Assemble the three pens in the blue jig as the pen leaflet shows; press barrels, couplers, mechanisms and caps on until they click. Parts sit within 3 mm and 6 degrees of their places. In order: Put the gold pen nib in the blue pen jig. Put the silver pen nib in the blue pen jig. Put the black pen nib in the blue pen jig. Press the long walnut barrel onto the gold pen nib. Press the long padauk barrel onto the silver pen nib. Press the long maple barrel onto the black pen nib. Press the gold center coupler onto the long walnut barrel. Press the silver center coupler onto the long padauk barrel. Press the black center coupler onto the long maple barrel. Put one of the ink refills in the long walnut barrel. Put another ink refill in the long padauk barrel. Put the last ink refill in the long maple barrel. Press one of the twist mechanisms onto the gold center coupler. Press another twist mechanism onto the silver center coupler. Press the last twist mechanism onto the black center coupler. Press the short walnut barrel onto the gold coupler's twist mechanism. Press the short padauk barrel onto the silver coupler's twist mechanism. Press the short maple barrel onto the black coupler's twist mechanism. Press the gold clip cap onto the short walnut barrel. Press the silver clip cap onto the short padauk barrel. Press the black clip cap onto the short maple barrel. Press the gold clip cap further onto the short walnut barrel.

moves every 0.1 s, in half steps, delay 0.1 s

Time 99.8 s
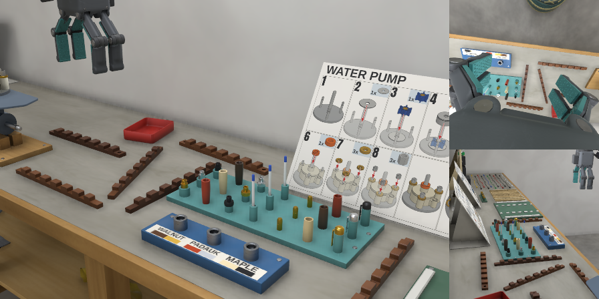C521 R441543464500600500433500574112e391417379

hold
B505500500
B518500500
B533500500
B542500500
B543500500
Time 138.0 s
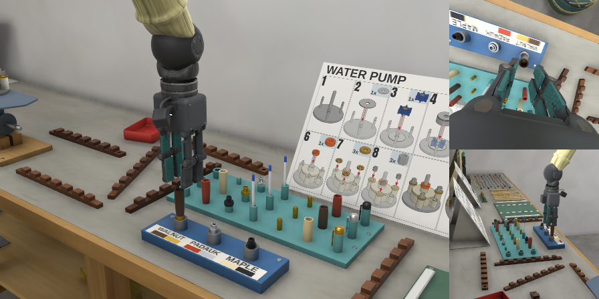C521 R479593466501600500421500561032e440439406

R529518584
R527520577
R522522563
R517522545
R510522531
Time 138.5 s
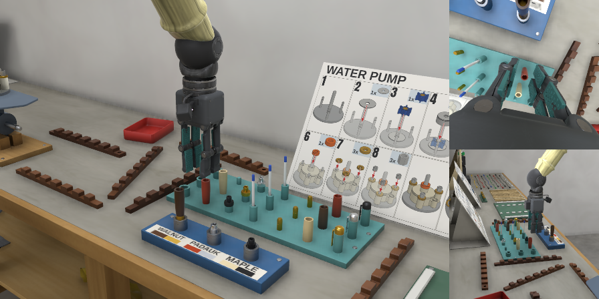C521 R486597486500600500421500562032e443451418

R505522516
R502520504
R500512500
R500506500
R500504500
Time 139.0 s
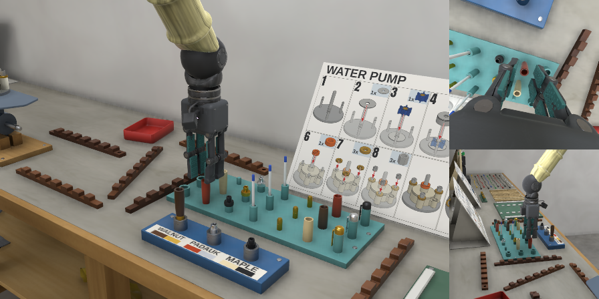C521 R488603491500600500421500562032e445456422

hold
hold
hold
hold
R498510500
R498522500
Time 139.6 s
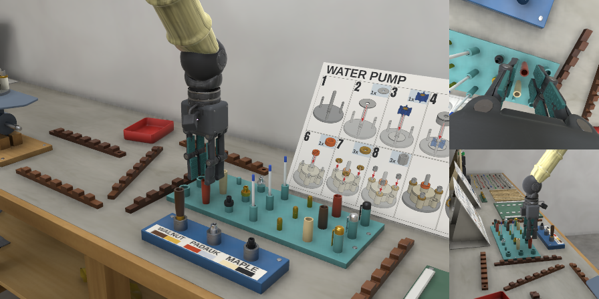C521 R488603491501600500421500562032e445457422

R500532500
R500536500
R498536500
R498528500
R500516500
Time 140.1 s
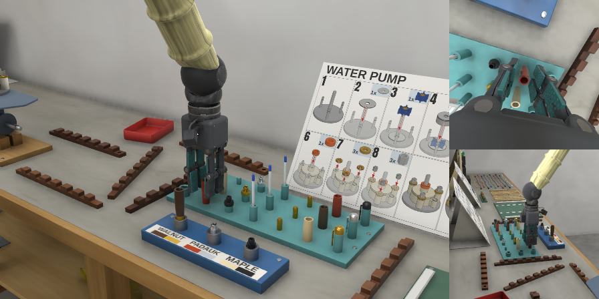C521 R488612491500600500421500562032e447462425

R498508500
R498504500
hold
R500500500500500500468
hold
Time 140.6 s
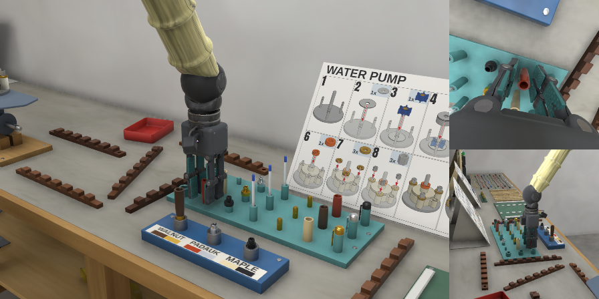C521 R488614491500600500421500562032e447463426

hold
hold
hold
R500494500
R500488500
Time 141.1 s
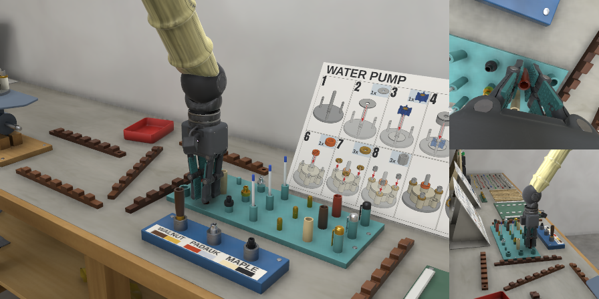C521 R488614491500600500421500562013e448463426

R498482500
R498478498
R501474486
R504470472
R507470449
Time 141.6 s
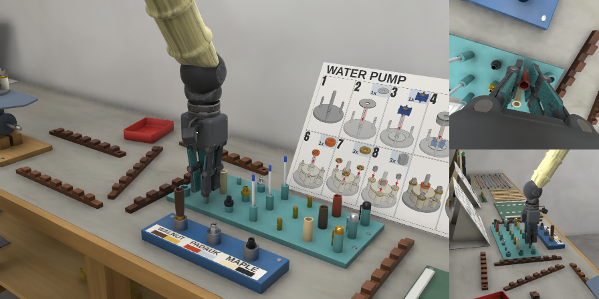C521 R488609489501600500421500562013e446460424

R508470429
R509470415
R510470407
R510472405
R509476411
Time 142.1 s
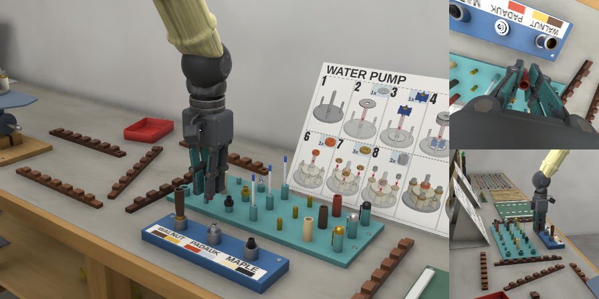C521 R491601468501600501421500562013e448449410

R507482421
R508486435
R507496449
R504506466
R501514482
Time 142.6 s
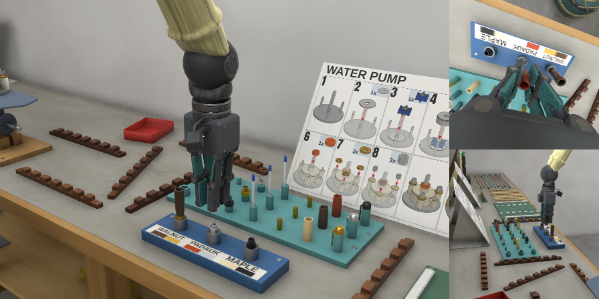C521 R493597450501600501421500561013e449441396

R500518494
R500514500
R500508502
hold
R498500500
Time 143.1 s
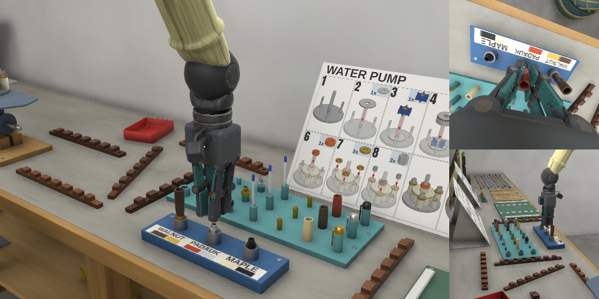C521 R493601448500600500421500562013e451443397

hold
R500500500
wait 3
R498504500
R498508500
R500510500
R500512500
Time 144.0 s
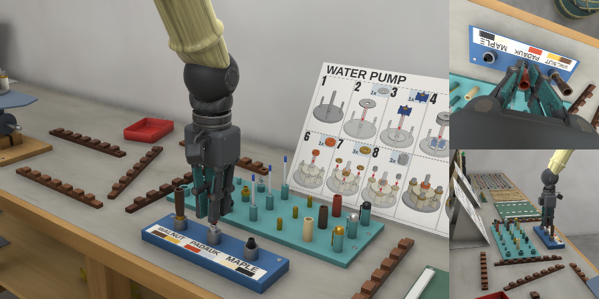C521 R493602448501600500421500562013e451443397

R500514500
R500514500
R500518500
R500522498
R500522498500500502500
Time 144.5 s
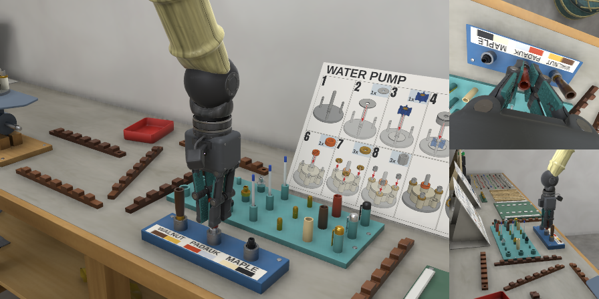C521 R493604448501600500421500562013e452445399

R500518498
hold
hold
R500510500
R498504500
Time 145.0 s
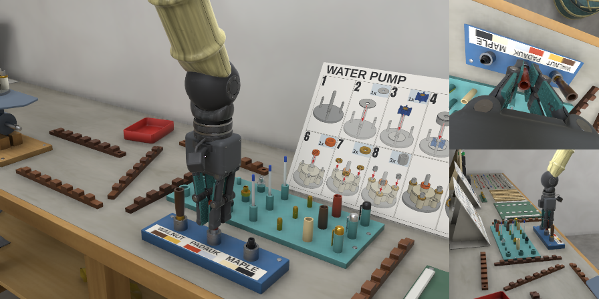C521 R493605448500600501421500562013e453446398

R498502500
R498500500500500500510
R498500500500500500505
hold
hold
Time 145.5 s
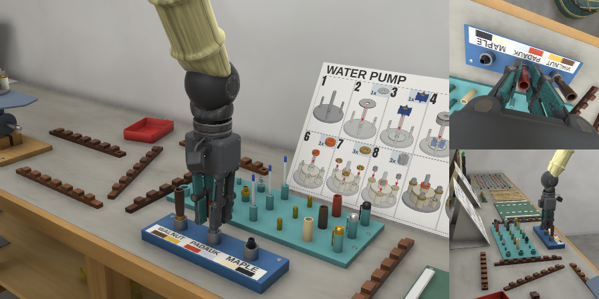C521 R493605448500600501421500562019e453445398

R500498500
R500494500
R500488500
R500480500
R500470500
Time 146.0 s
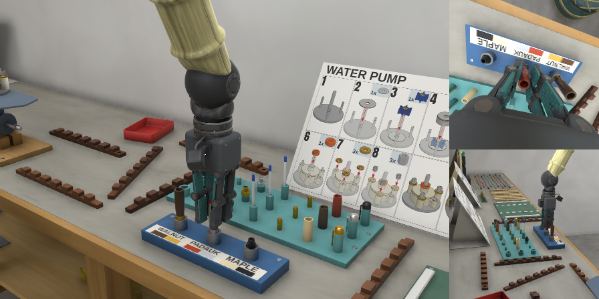C521 R493604448500600501421500562018e452445398

R498458500
R498450504500500500513e483472477
R501462514e487484489
R502478530e492498506
R503494552e498510526
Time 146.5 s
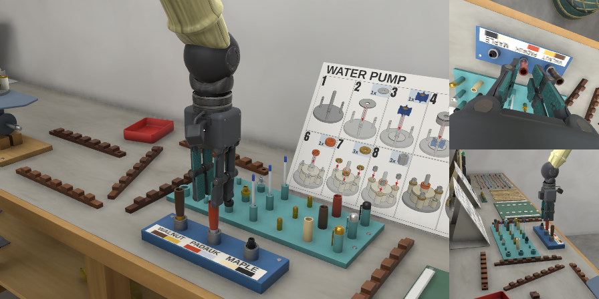C521 R493593449500600501421500562031e448439393

R506500572e501520542
R507506586e499530554
R506510596e500538560
R506510600e500542560
R508512600500500498500e500544560
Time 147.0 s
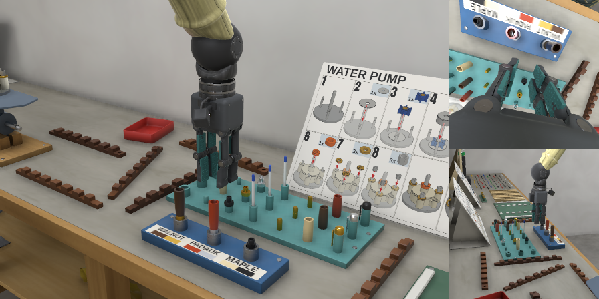C521 R494593469500600500421500562031e448445405

R506512598e500546558
R506514592e499546554
R505514580e499542548
R506516566
R505516548
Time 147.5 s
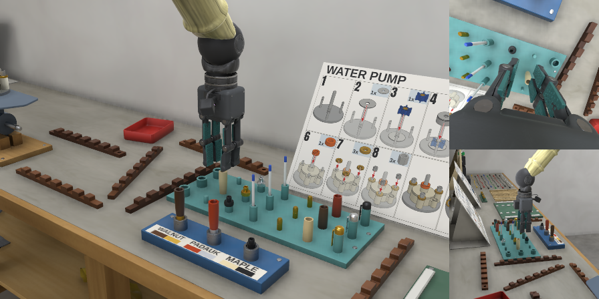C521 R496597494500600500421500562031e448458420

R502520534
R501520516
R498520504
R500512500
R500506500
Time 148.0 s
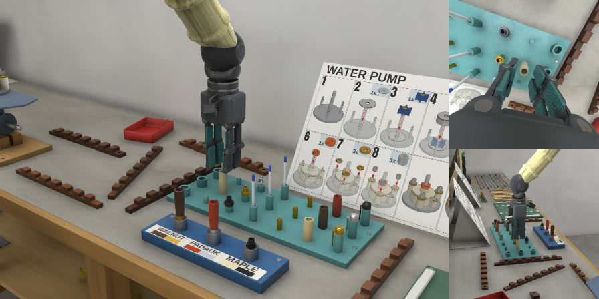C521 R497602502500600500421500562031e448465426

hold
R498502500
hold
hold
hold
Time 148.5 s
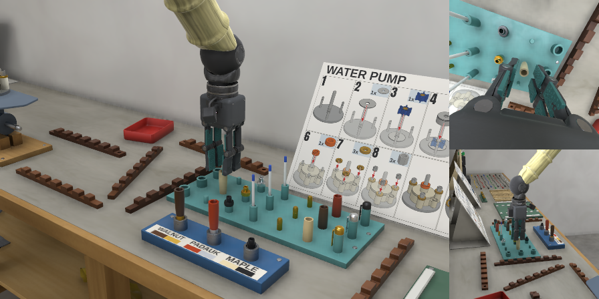C521 R497603502500600500421500562031e448465427

R500510500
R500522500
R500532500
R500536500
R498534500
R498528500
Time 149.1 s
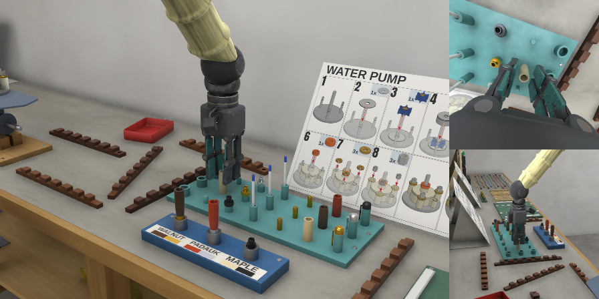C521 R497610502500600500421500562031e450469429

R500518498
R500508498
R500502500
hold
R500500500500500500468
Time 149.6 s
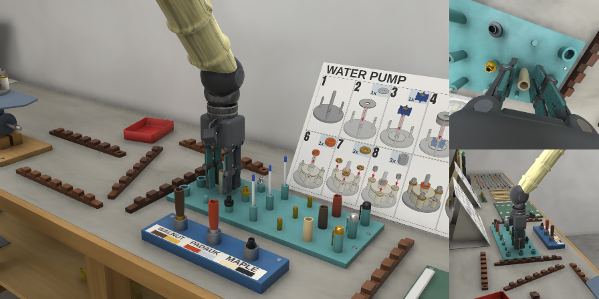C521 R497614502500600500421500562031e451472430

hold
hold
hold
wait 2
R500496500
R500492500
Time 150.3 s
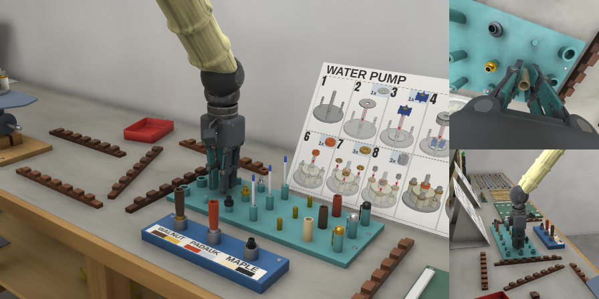C521 R497614502500600500421500562013e451472430

R498486500
R498478500
R500470498
R502462496
R501452488
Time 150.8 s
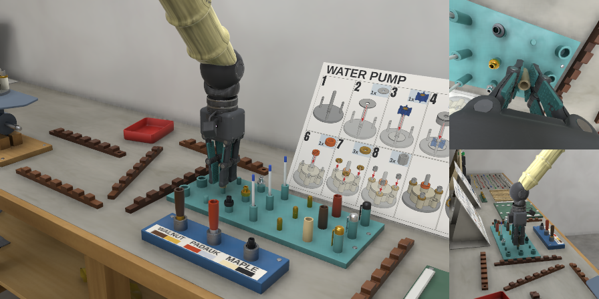C521 R497610502501600500421500562013e450469429

R505442476
R507442453
R512450431
R515464413
R518478405
